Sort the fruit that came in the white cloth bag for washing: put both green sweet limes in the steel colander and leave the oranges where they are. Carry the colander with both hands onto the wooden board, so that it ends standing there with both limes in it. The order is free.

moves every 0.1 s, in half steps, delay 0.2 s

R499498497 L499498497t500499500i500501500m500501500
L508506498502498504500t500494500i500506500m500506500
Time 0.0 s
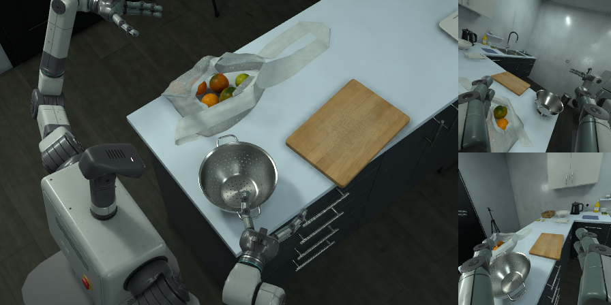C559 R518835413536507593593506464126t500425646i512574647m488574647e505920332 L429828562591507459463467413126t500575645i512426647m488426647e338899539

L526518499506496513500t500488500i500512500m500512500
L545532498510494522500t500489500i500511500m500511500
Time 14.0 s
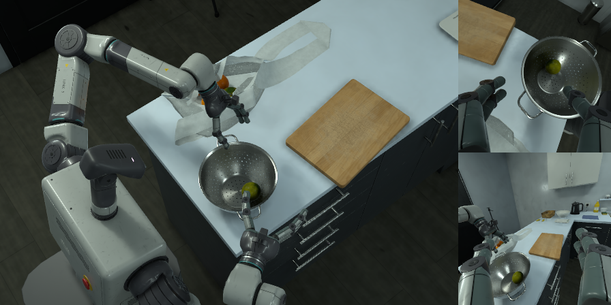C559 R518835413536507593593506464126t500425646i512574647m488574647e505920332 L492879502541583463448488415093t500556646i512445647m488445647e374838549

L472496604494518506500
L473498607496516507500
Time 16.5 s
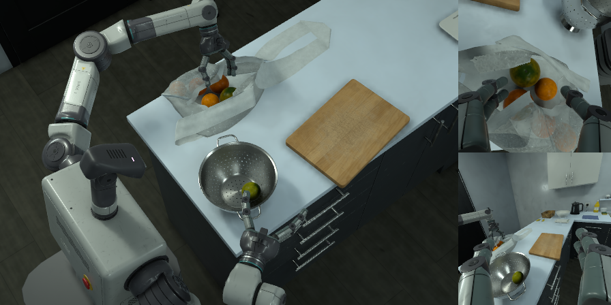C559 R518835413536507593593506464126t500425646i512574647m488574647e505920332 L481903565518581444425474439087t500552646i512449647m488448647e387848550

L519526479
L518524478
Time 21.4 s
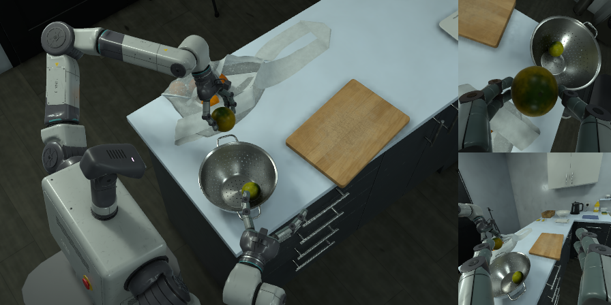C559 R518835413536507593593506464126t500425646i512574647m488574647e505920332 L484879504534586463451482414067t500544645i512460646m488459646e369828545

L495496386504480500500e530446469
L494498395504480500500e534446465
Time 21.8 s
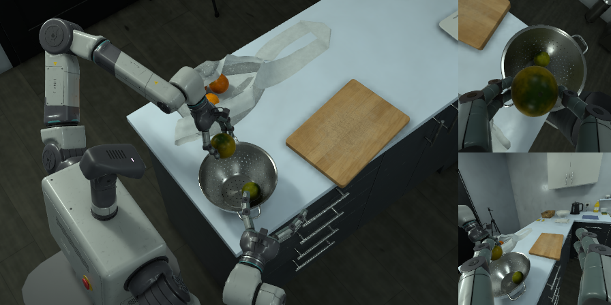C559 R518835413536507593593506464126t500425646i512574647m488574647e505920332 L484879481539588472465486407067t500544645i512460646m488459646e374816538

L496502447503490499500e528478479
L494500474
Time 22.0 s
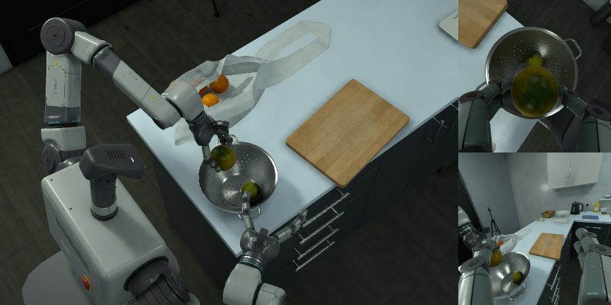C559 R519835412536507593593506464126t500425646i512574647m488574647e505920332 L484880472540588476470488405067t500544645i512460646m488459646e378811533

hold
hold
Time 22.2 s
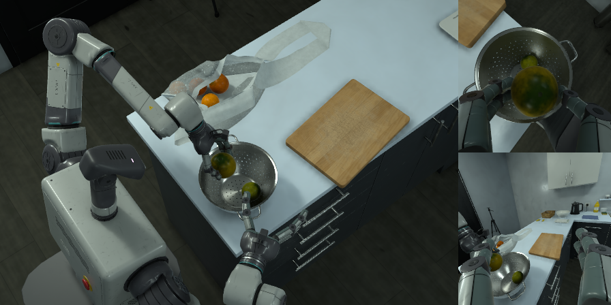C559 R519835412536507593593506464126t500425646i512574647m488574647e505920332 L484881469541589478472489405067t500544645i512460646m488459646e379810532

hold
hold
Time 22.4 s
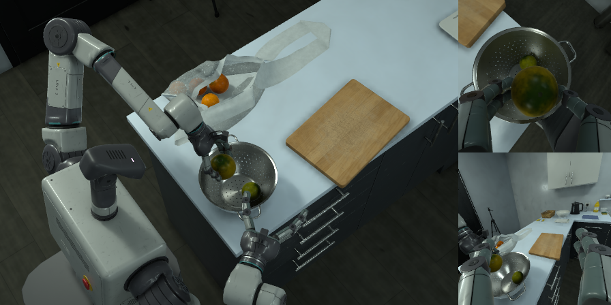C559 R519835413536507593593506464126t500425646i512574647m488574647e505920332 L483881469541588477472488405067t500544645i512460646m488459646e379810532

L498496499
R496498500499502502500t500505500i500495500m500495500 L498510499
R494502503497504505500t500511500i500489500m500489500 L498534499e520520514
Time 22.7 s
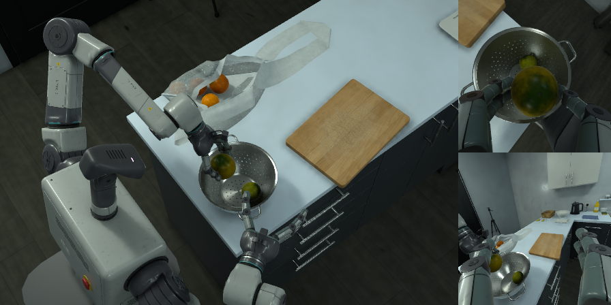C559 R519835413536507593593506464126t500425646i512574647m488574647e505920332 L483881469541588477472488405067t500544645i512460646m488459646e379810533

R493506505495506509500t500511500i500489500m500489500 L498560499e530536524
R492510507491508511500t500510499i500490499m500490499 L498578499e536550530
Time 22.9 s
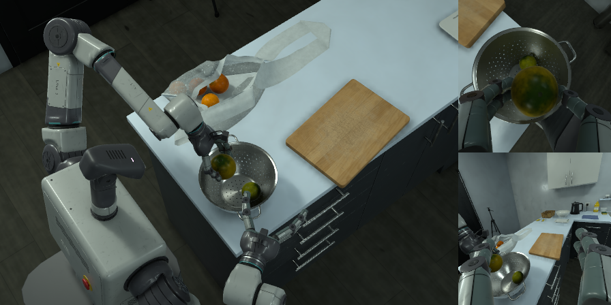C559 R518835413537508593593507463124t500428646i512570647m488570647e505919331 L484883469541588477472489405067t500544645i512460646m488459646e381811534

R491514508489510515500t500507500i500489500m500489500 L498582499e537552528
R489514507491510516500t500506500i500489500m500489500 L499566497e531552527
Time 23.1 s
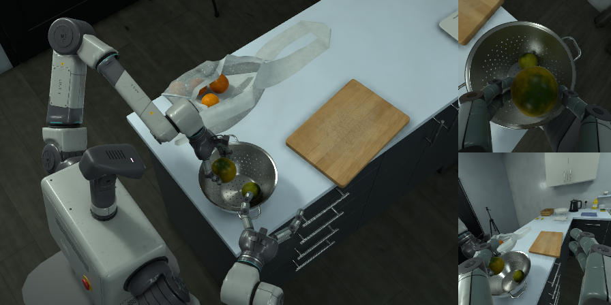C559 R518837413538511592591510460108t500436646i512562647m488562647e506917329 L484890468541588477472489405067t500544645i512460646m488459646e384816537

R487514506490510517500t500506500i500488500m500488500 L497552498e526542520
R489516507488510516500t500506500i500489500m500489500 L497542498e521530512
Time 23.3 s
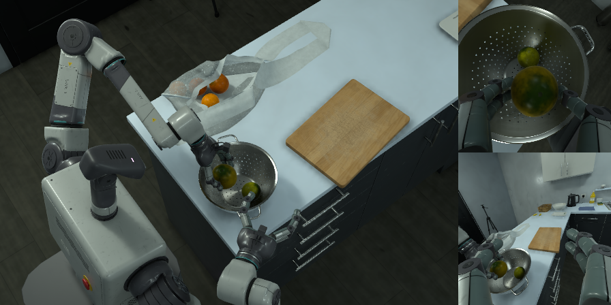C559 R518839414541517590589513457097t500441646i512555647m488555647e508913326 L484899468541588477472488405067t500544645i512460646m488459646e388821539

R489516507488512516500t500507500i500489500m500489500 L498536499e518524508
R488516509487512518500t500508500i500488500m500488500 L498536499e517536515
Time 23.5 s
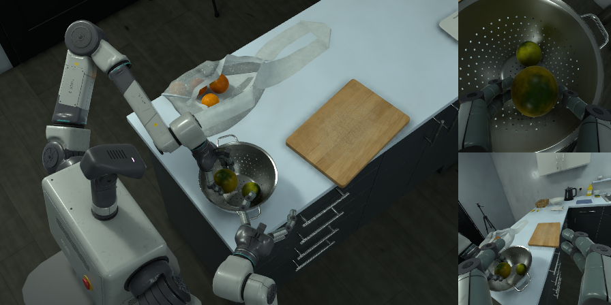C559 R517841415543523587587517453086t500445646i512548647m488548647e509908323 L484904468541588477472488405067t500544645i512460646m488459646e390824541

R490514510487512518500t500509500i500488500m500488500 L500526500t500488499i500510499m500510499e514538515
R490516510490510517500t500509500i500488500m500488500 L497510501t500501500i500501500m500500501
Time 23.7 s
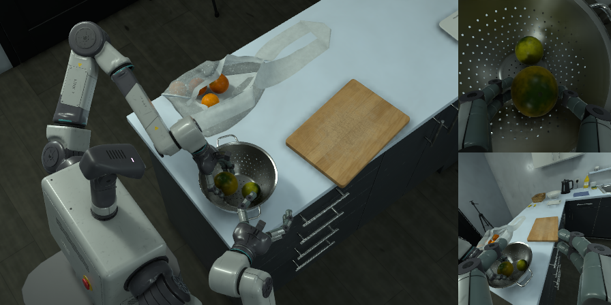C559 R516843415545530584583520448076t500449646i512542647m488542647e511902320 L484909468541588477472489405067t500544645i512460646m488459646e392828542

R490516510490510517500t500509500i500488500m500488500 Li500499500m500499500
R489516507487512518500t500509500i500488500m500488500 L496498500t500501500i500498500m500498500
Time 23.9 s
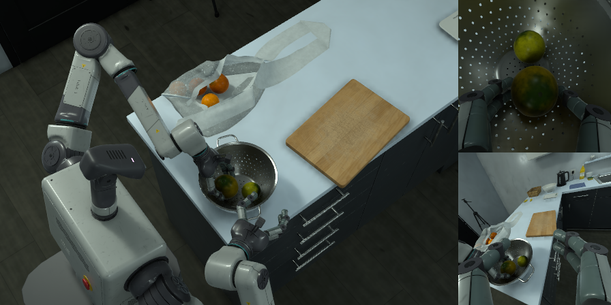C559 R515845416547537580579523444063t500454646i512534647m488534647e512896317 L485911468541588477472488405068t500544645i512460646m488459646e392830543

R491514508487512518500t500512500i500487500m500487500 Lt500501500i500498500m500498500
R490516510490510517500t500512500i500494500m500494500 Lt500501500i500498500m500498500
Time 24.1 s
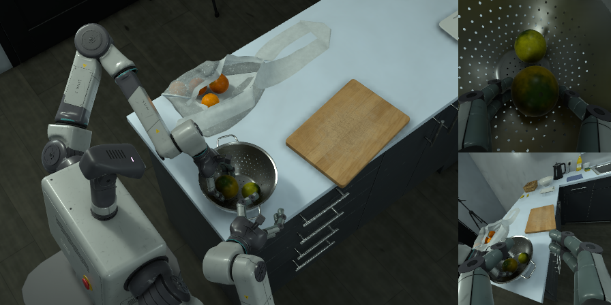C559 R514847417547543577576526440050t500460646i512527647m488527647e512888313 L485911468541588477472488405072t500547645i512458647m488457647e392830543

R490516510490510517500t500513500i500494500m500494500 Lt500506500i500492500m500493500
R492512507489508515500t500513500e467404449 Lt500506500i500493500m500494500
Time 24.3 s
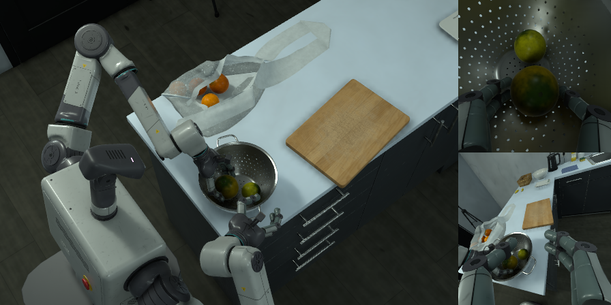C559 R514849418547549573571528435036t500467646i512520647m488520647e512880309 L485911468541588477472488405074t500547645i512456647m488456647e392830543

R493510505490508513500t500504499i500495499m500495499e435380432 Lt500503500i500496500m500496500
R490514506492508514500t500502500i500499500m500499500e406356431 L496480500
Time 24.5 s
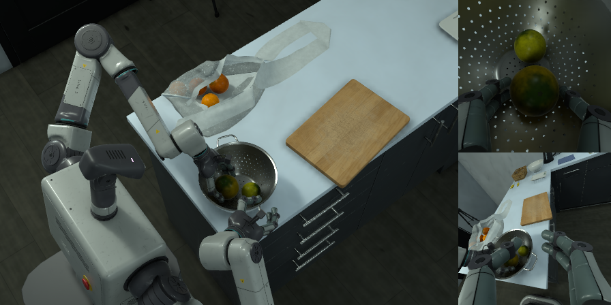C559 R513852419547555569567529431026t500475646i512518647m488518647e509870304 L485911468541588477472488405081t500550645i512452647m488452647e392830543

R488520509492510514500t500502500i500499500m500499500e406354455 L495458501t500499500
R486526513491510516500t500511497i500494498m500494498 L494442503t500499500
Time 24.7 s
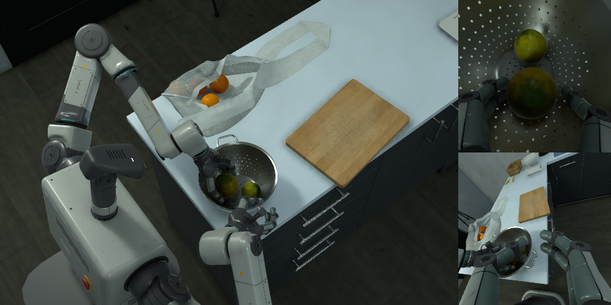C559 R513853419546559566563530428019t500478646i512515647m488515647e499854296 L485911468541588477472488405085t500552645i512450647m488450647e392830543

R485530517490510517500t500504500i500501500m500501500 L496428502t500499500
R487534518489510519500 L495424501495494501500e474484497
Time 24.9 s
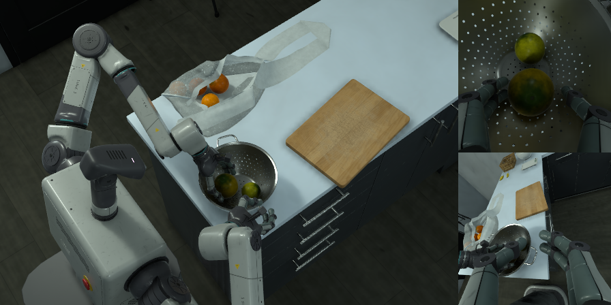C559 R512856420546564562558531425018t500480646i512515647m488515647e491841294 L484906468541588477472488405085t500552645i512450647m488450647e389828542

R488534516490510517500 L494418503488486500500e468490500
R485534514490510517500 L492418514483478502500t500494500i500506500m500505500e458496505
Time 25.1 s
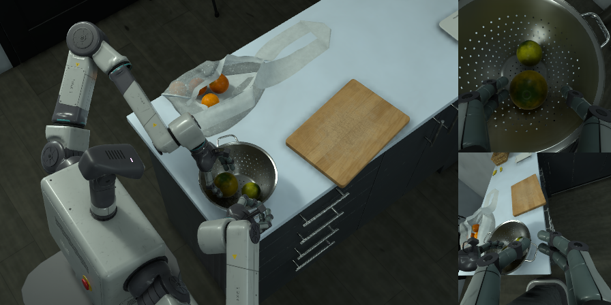C559 R510860422544569557553531421012t500484645i512514646m488514646e487831297 L484899468541588477472488405084t500551645i512450647m488450647e386825542

R482532515488510516500 L492420530479472500500t500489500i500511500m500510500
R484534516487510518500 L490444552478470501500t500489500i500512500m500511500
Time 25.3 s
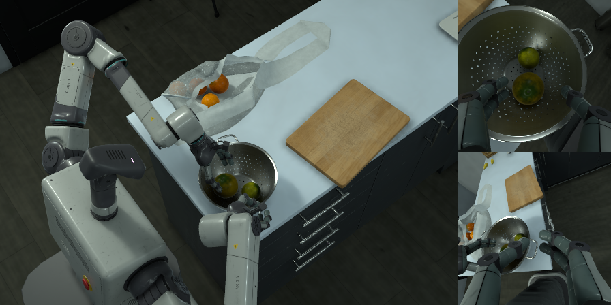C559 R509864424542574552548531418015t500483646i512516647m488516647e486824300 L484890469543587475478483404084t500551645i512450647m488450647e382825542

R485534517489512519500 L491476576478472501500i500512500m500511500
R485538517490512517500 L492502590478472501500t500496500i500512500m500512500
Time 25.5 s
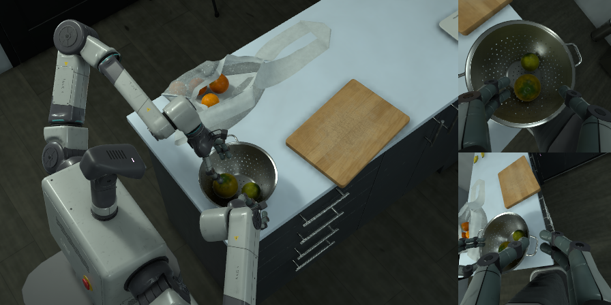C559 R508868425539579547543530415015t500483646i512516647m488516647e485817305 L483883472545585473489476404070t500544645i512458647m488456647e375826543

R484546519491510516500 L492512593478470501500t500492500i500512500m500512500e439554522
R483546518492508514500 L493512588479472500500t500489500i500512500m500512500e444552516
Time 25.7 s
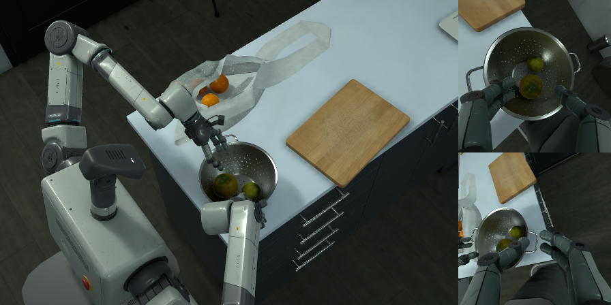C559 R506872427535584542537529412016t500483646i512516647m488516647e485811310 L482881481548583471499468405059t500540645i512464647m488462647e368830546

R484540516493508512500 L493512579482474499500t500488500i500512500m500513500e452546511
R487532511494506510500e525482545 L494508566486478501500t500488500i500511500m500512500
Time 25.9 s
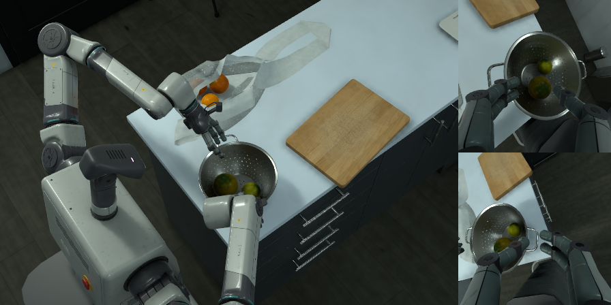C559 R505878429532587538532528409016t500483646i512516647m488516647e486806316 L482883491551581470509460409048t500535646i512472647m488470647e362836548

R489524507495504509500e532496532 L496504551488484500500t500488500i500505500m500506500
R494516503497504505500e526502522 L498504531493490500500t500495500i500504500m500505500
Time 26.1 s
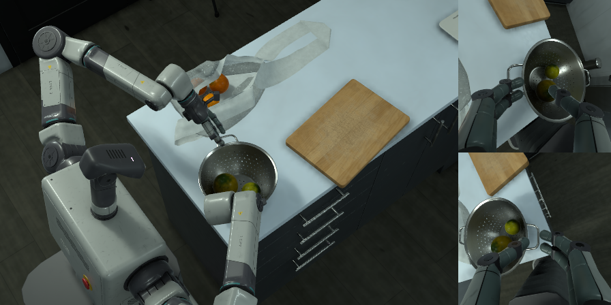C559 R503882431529589535528527408016t500483646i512516647m488516647e488804320 L481884499554578469517454413033t500528646i512479647m488477647e357840548

R497506501499502502500e513500514 Lt500495500
Re504500505 L497496501500498500500t500496499i500505499m500505499
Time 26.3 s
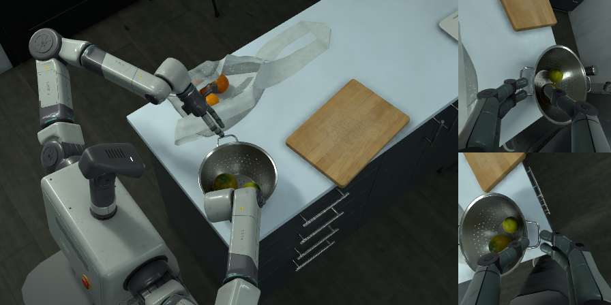C559 R502885431527591533526526407016t500483646i512516647m488516647e490804322 L481885504555577469522451416022t500520646i512482647m488482647e355842548

Lt500498500i500501500m500501500
Lt500499500
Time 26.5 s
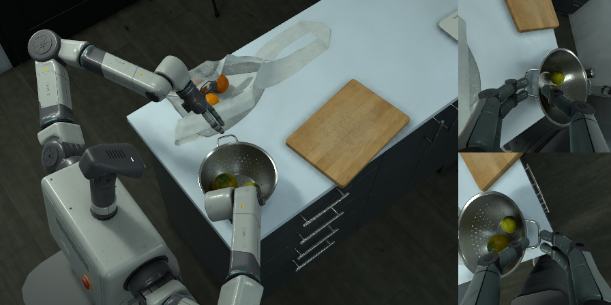C559 R502885432527591532525526407016t500483646i512516647m488516647e491804323 L481885505555577469523450416018t500519646i512484647m488484647e355842548

Lm500499500
Li500499500
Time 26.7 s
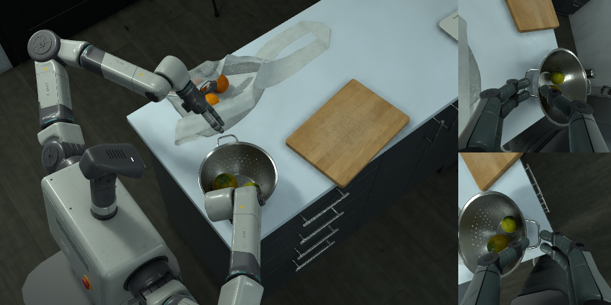C559 R502885432527591532525526407016t500483646i512516647m488516647e491804323 L481885505556577469523450416015t500517645i512485647m488485647e355842548

R499496497 L499496497
hold
L499496497
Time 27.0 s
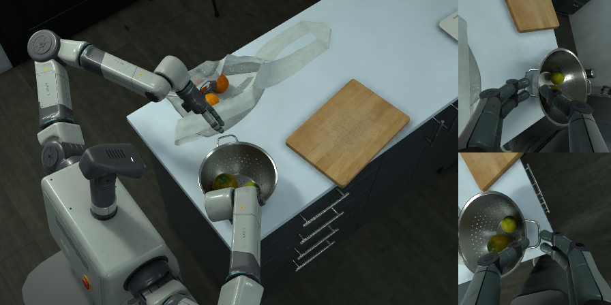C559 R502885432527591532525526407016t500483646i512516647m488516647e491804323 L481885505555577469523450416016t500517645i512484647m488484647e355842548

hold
hold
R498518496501502494500e507498511 L501518498502498497500
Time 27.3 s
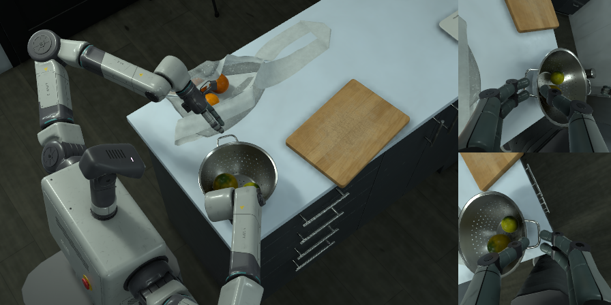C559 R502885432527591532525526407016t500483646i512516647m488516647e491804322 L481885505556577469523450416016t500517645i512484647m488484647e355842548

R498536496503504488500e513496521 L504538498501498494500
R498542499504504486500e517496526 L505542496501498494500
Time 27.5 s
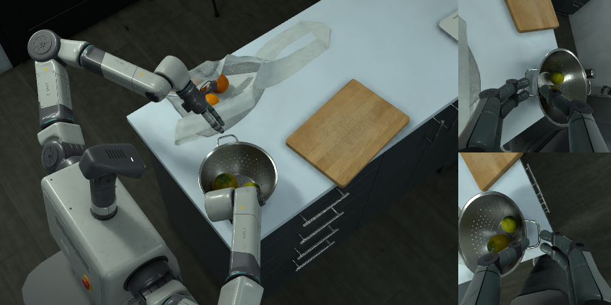C559 R502886431529590532525526407016t500483646i512516647m488516647e491804323 L481886505556577470523450416016t500517645i512484647m488484647e355842548

R502538501504504489500e522498526 L506536497501498494500
R504532500e525504524 L510530494
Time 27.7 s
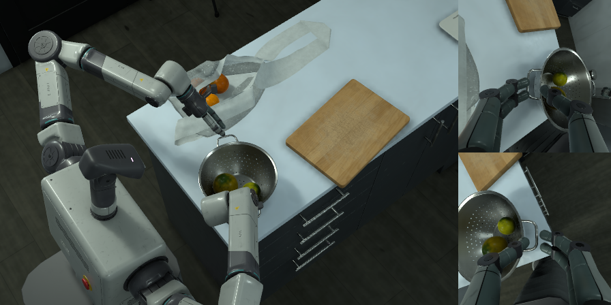C559 R502891431534588533525525407016t500483646i512516647m488516647e493804325 L482891505558576470522450416016t500517645i512484647m488484647e355844549

R507526500e526508520 L511524493
R509524501501500498500e527510518 L513522494
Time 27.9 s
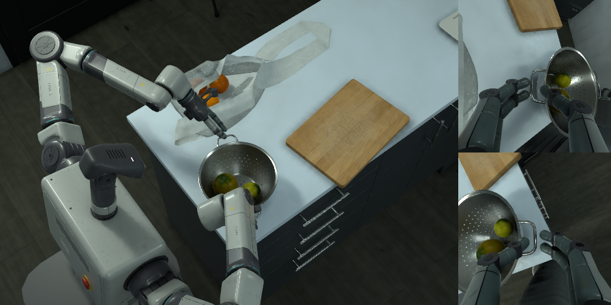C559 R503895432536587534525526407016t500483646i512516647m488516647e495804328 L483894505559575471522450416016t500517645i512484647m488484647e356845549

R510522503t500503500i500497500m500497500e525512517 L513520494t500497500i500503500m500503500
R505512503t500503499i500498499m500498499e522512513 L508512493t500498499i500502499m500502499
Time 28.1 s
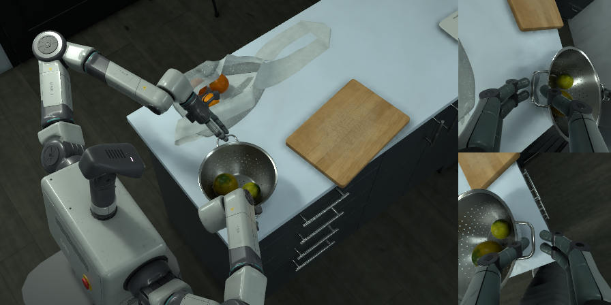C559 R504898432536587534525526407016t500483646i512516647m488516647e497805329 L484897504559575471522450416016t500517645i512484647m488484647e358845550

R500502504t500507497i500495498m500495498e517512510 L503502495t500494498i500505498m500505498
Rt500501500i500499500m500499500 L500496493t500491496i500508497m500508497
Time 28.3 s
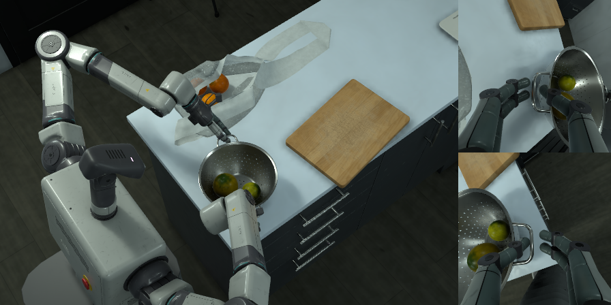C559 R505900433536587534525526407012t500485646i512514646m488514646e500806330 L486899504559575471522450416012t500515645i512486646m488486647e359845550

R496498502t500504499i500497500m500497500 L498498492t500488495i500509497m500510497
Rt500507497i500494498m500494498
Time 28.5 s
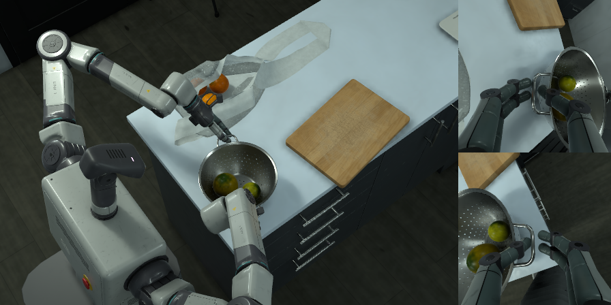C559 R504900433536587534525526407007t500488644i512512646m488512646e501807331 L486899503559575471522450416004t500510643i512489645m488489645e359845550

Rt500500501i500499501m500499501 Li500508497m500505498
Rt500500501i500499500m500499500 L499496497t500496499
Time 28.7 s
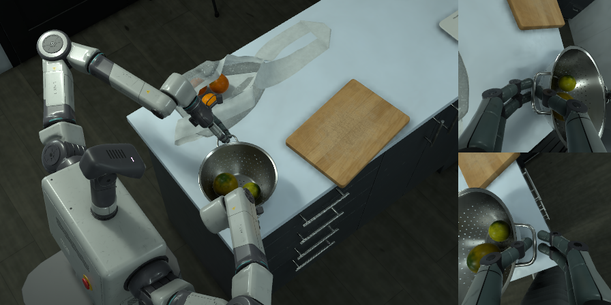C559 R504899434537587534525526407003t500491643i512511645m488511645e501807331 L486899503559575471522450416000t500505641i512491645m488495644e360845550

Rt500502499i500497499m500498499 Lm500503499
Rt500510496i500491497m500492497 Lt500496499i500507498
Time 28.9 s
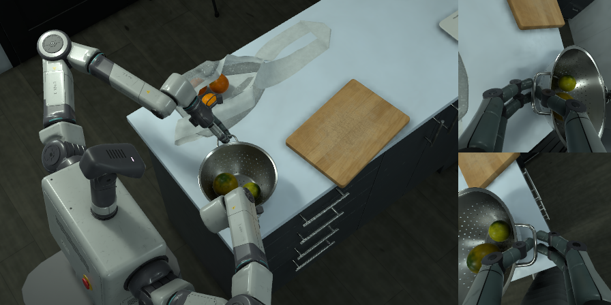C559 R504900434537587534525526407003t500490644i512511646m488510646e501807331 L486899503559575471522450416000t500504641i512492644m488495643e360845550

Rt500511495i500490496m500492497 Lm500504499
R498496499 Lt500496499i500507498
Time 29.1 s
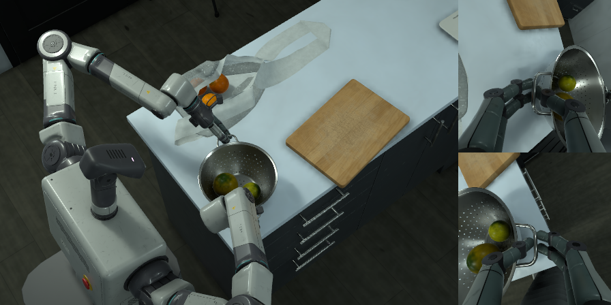C559 R504900433537587534525526407000t500493643i512509646m488507644e501807331 L486899503559575471522450416000t500504641i512492644m488495644e360845550

R498494499m500496499 L498494499t500495498
R499492497t500507497i500491496 L498490499t500498500i500504499m500502500
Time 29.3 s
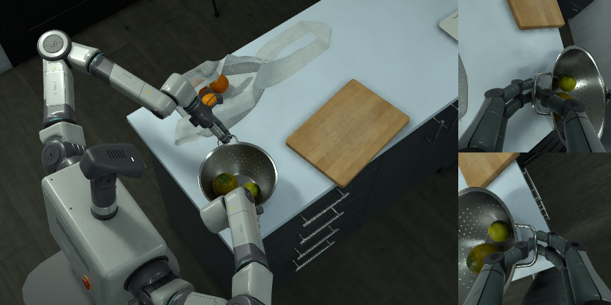C559 R504900434536587534525526407000t500495642i512509645m488504644e501807331 L486899503559575471522450416000t500504642i512493645m488496644e360845550

R499486497 L498486499t500502501i500502499m500500501
R499482497m500496498 L497482498t500501501i500503499
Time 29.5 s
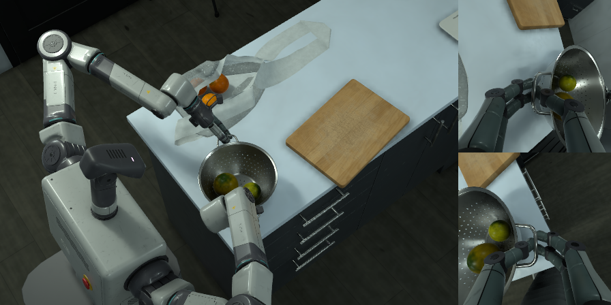C559 R504899434537587534525526407000t500495642i512509645m488504644e500807331 L486899503559575471522450416000t500504642i512493645m488495644e360845550

R498476499 L497478498
R497474498500500500500i500491497 L498472499t500498499i500505498m500502499
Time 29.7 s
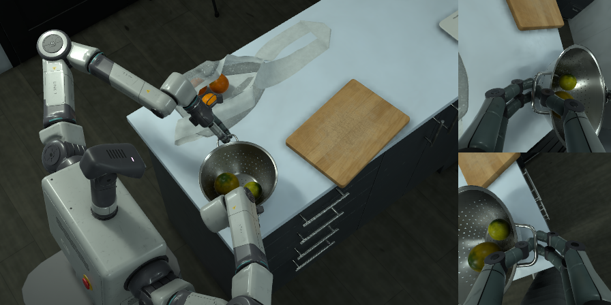C559 R505898434536587534525526407000t500495643i512508645m488504644e500807330 L486897503559575471522450416000t500505643i512492646m488495645e360844550

R497470498t500507497 L498470499t500496499i500506498m500503499
R498470496m500495498 L498470499t500495498i500507497m500504498
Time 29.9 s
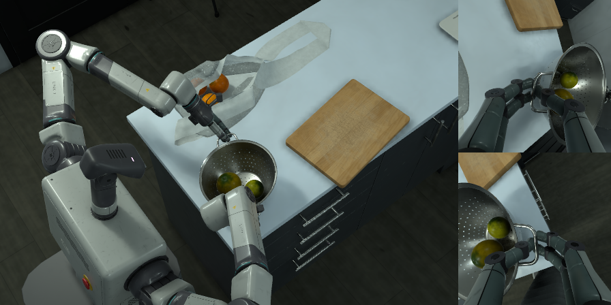C559 R504896434536587534525526407000t500496643i512506645m488504644e500807329 L486895503559575471522450416000t500505643i512492646m488495645e359844549

R498478496t500508496 L497478498t500494497i500507497m500505498
R498488499 Lt500493496i500509496m500506497
